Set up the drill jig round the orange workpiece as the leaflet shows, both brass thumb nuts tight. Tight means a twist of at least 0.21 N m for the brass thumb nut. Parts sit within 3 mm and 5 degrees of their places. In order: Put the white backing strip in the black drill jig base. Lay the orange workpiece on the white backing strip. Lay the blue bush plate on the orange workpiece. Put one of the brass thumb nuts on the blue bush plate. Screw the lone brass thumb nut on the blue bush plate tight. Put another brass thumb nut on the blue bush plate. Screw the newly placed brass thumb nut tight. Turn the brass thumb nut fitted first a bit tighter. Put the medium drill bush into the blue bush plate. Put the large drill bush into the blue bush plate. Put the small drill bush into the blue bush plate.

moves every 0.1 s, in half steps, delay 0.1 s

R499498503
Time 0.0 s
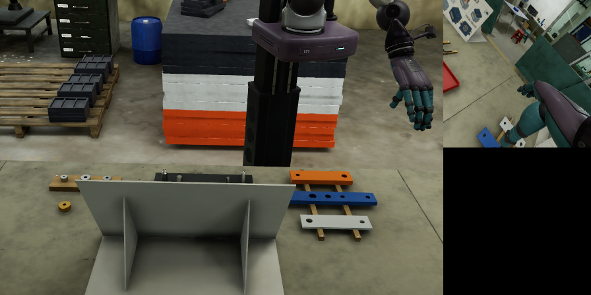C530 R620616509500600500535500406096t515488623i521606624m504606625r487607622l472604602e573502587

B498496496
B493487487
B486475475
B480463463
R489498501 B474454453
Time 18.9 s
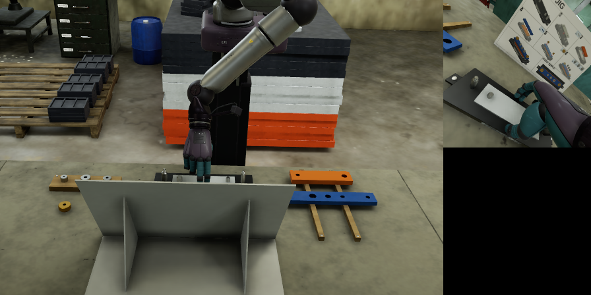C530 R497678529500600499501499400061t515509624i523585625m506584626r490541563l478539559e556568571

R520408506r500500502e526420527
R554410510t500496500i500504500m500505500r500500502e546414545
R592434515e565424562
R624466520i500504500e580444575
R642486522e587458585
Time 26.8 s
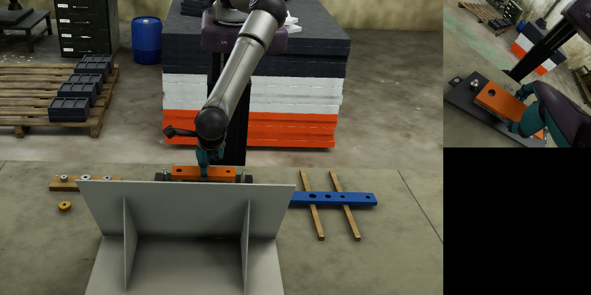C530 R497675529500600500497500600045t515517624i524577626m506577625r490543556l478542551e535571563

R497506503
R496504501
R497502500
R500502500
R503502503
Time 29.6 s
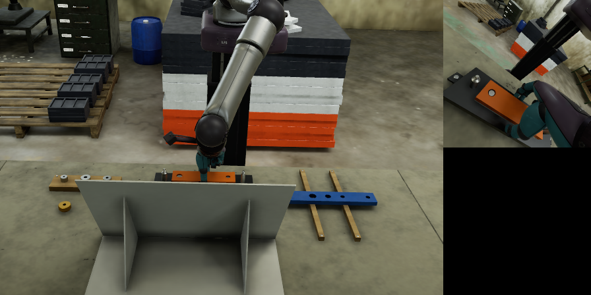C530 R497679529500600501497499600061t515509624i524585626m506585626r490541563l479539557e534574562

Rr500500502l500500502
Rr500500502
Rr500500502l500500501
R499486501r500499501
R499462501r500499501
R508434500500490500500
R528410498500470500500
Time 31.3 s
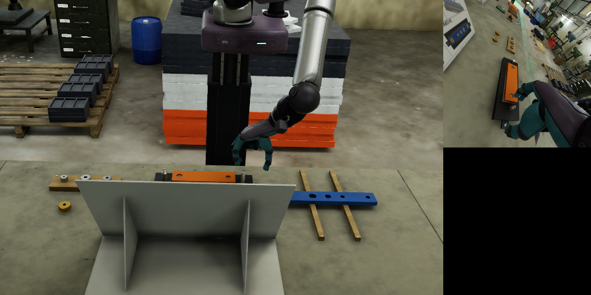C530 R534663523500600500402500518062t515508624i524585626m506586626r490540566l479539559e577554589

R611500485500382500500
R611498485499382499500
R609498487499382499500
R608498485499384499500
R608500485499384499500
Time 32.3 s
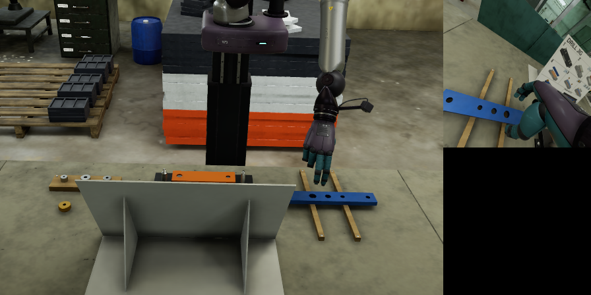C530 R579667516499600500488500401062t515508624i524585626m506586626r490540566l479539559e582546598

R514548497500480497500
R501528499
R497512500
R499502501499500499500
hold
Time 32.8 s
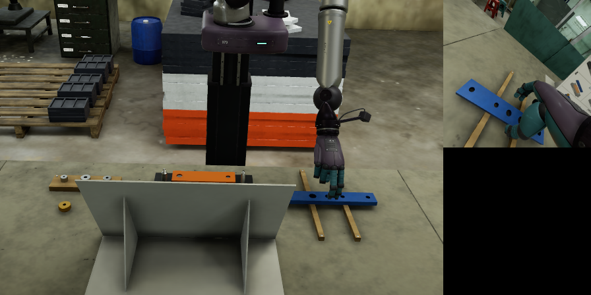C530 R583675516500600500502500400062t515508624i524585626m506586626r490540566l479539559e581552595

hold
R496516504t500501500
R496532504t501506500i499497500m500497499r500500499
R496544504t500503500i500497500m500497500r499500500
R497542503t501508500i500496500m500496500r500500499
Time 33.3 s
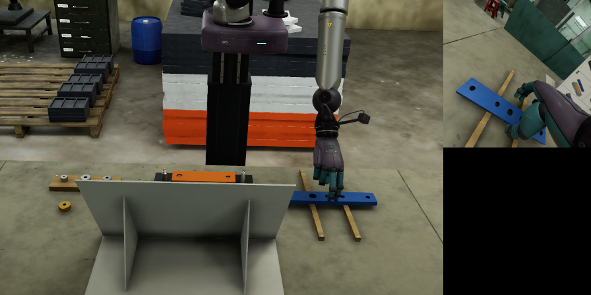C530 R583678516500600500502500400058t515511624i524584626m506584625r490540566l479539559e583556595

R497530503t500499500i500499500m500499500r500500501
hold
R499502501i500501500
Rt500506500i500494500m500494500
Rt500512500i500488500m500488500
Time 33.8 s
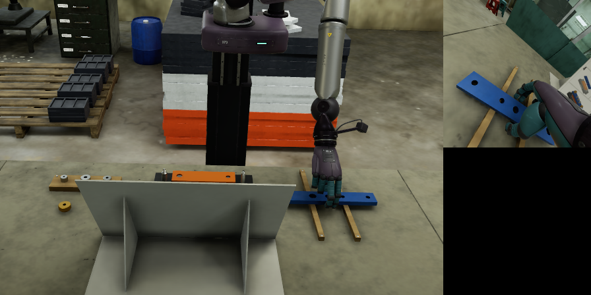C530 R583683516500600500502500400056t515511624i524582626m506582625r490540566l479539559e584560595

Rt500501500i500499500m500498500
Rt500507499i500497499m500497499r500500499
Rt501513498i499495499m500495499r500500497l500501498
Rt502523495i499488498m500489497l501500497
Rr500500497l501500497
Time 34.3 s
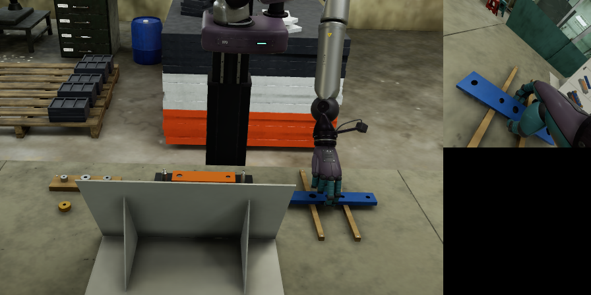C530 R582683516500600500502500400040t515520624i524575625m506575625r490540565l479539558e584560595

Rt501521495i499489498m500489497r500500497l501501497
Rr500500497l501500497
Rr500500497l500500498
Rr500500497l500500498
hold
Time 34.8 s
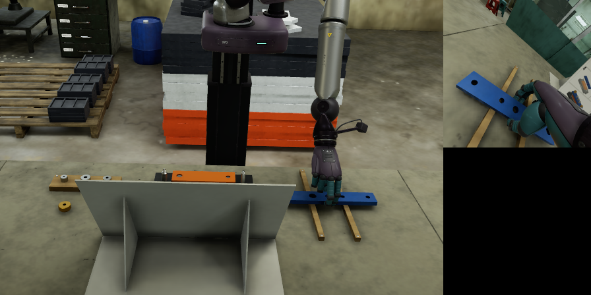C530 R582683516500600500502500400039t515520624i524574625m507574625r490540559l479540553e584560595

Rr500501497l500501498
hold
hold
R499476501
R496452501r499501499l500501499
R486416503
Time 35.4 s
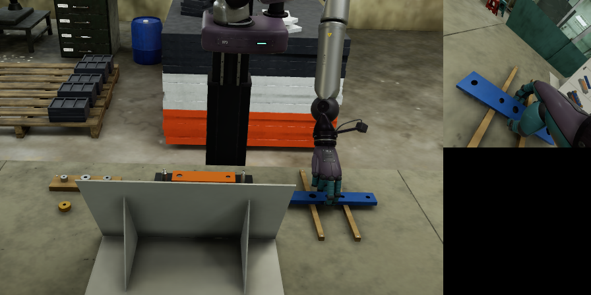C530 R582682516500600500502500400039t515520624i524574625m507574625r490541557l479540552e583557595

R470396506500500500500
R435404513t502521495r500502499l500501500
R401428518e455424491
R371460521
R358480522
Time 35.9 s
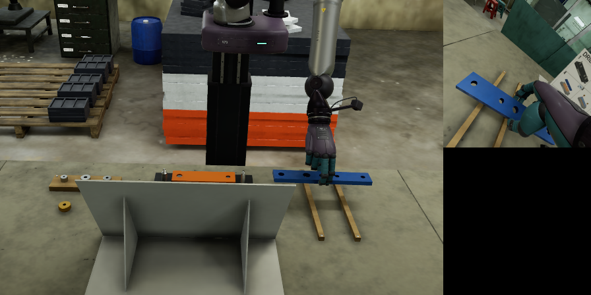C530 R571665518500600500502500400039t515520624i524574625m507574625r490543556l478542551e576540595

R354492524
R354496524
R352498525e449500455
R355498525
R352496525
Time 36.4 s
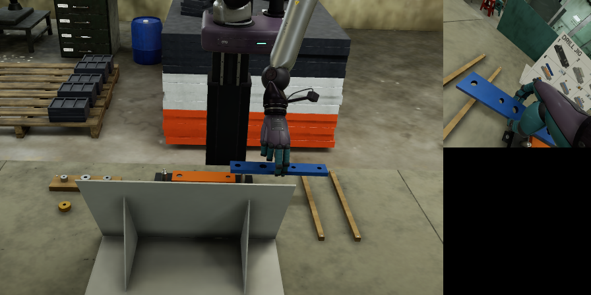C530 R541664522500600500502500400039t515520624i524574625m507574625r490543556l478542551e566538586

R354496524
R351496524e421508446
R355498525e419514447
R362502524e423520452
R378508523
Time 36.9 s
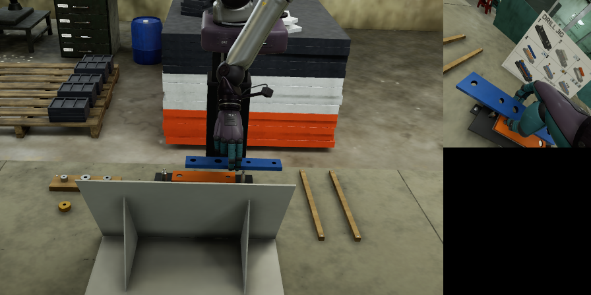C530 R511664527500600500502500400039t515520624i524574625m507574625r490543556l478542551e550540576

R412520515
R447528509
R477526505
hold
R497502503
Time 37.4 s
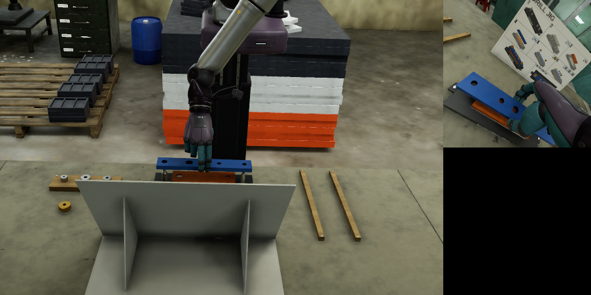C530 R497668529500600500502500400039t515520624i524574625m507574625r490543556l478542551e543546570

hold
hold
R499500501
R499504501500500497500
R499506501
R499508501
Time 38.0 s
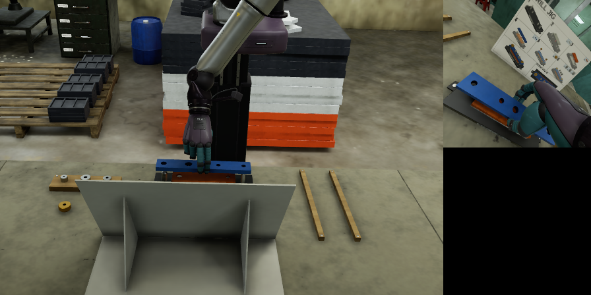C530 R497669529501600500502500400039t515520624i524574625m507574625r490543556l478542551e542547570

R500510503
R500514503
R500514503
R499514501
R499512501
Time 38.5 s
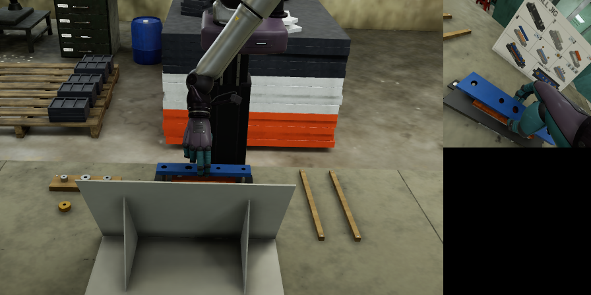C530 R497672529501600500502500400039t515520624i524574625m507574625r490543556l478542551e542549569

R499512501
R499510501
R499510501
hold
hold
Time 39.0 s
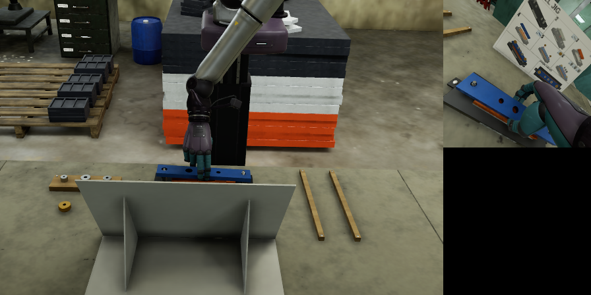C530 R497675529501600500502500400039t515520624i524574625m507574625r490543556l478542551e541552568

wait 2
R497502503t501511498i500495499m499495499
Rt500499500i500499500m500499500
Rt500498500i500502500m500502500
Rt500496500i500505500m500505500
Rt500494500i500508500m500508500r500499502l500499501
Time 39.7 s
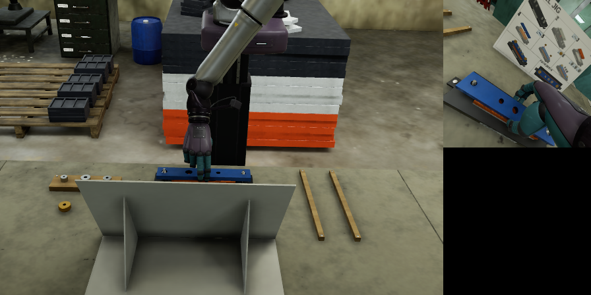C530 R497676529501600500502500400043t515517624i524575625m507575625r490543556l478542551e541552568

R500498503t500494500i500506500r500497503l501498505
Rt500497500i500503500m500503501r500499505l500499503
Rr500499503l501498505
Rr500500502l500499504
Rr500501504l501499504
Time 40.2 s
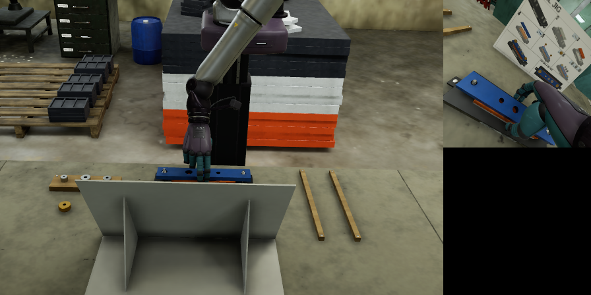C530 R497676529501600500502500400054t515512624i524581625m507582625r490541561l478540556e541552568

Rr500500504
hold
Rl500500501
Rr500499501
R499496501r500499501
R499478501e506484506
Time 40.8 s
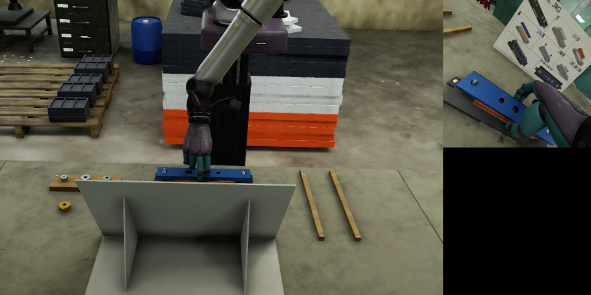C530 R497675529501600500502500400054t515512624i524581625m507581625r490540565l478539560e541552568

R493456498r500500501e500464511
R471434489500502500500e481448512
R443428478e457444508
R407444461500504500500t500506499i500497500m500497499r500500499l501500499e431466494
R382470449500504500500t500503500m500497500r499500500l501500500e413498481
